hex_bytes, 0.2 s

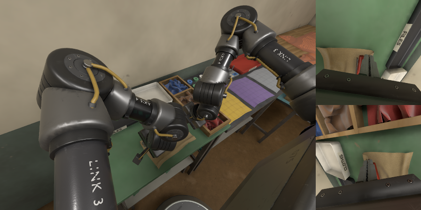R 147 561 415, -27 89 36, 56 45 -69, 2. L -28 566 291, -28 89 36, -56 -46 69, 2. Base. Camera 615, 3 74 67, 100 -5 0

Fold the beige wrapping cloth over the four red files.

7FD87082187380C809FFF80679A80C79C8097F8F30800800800
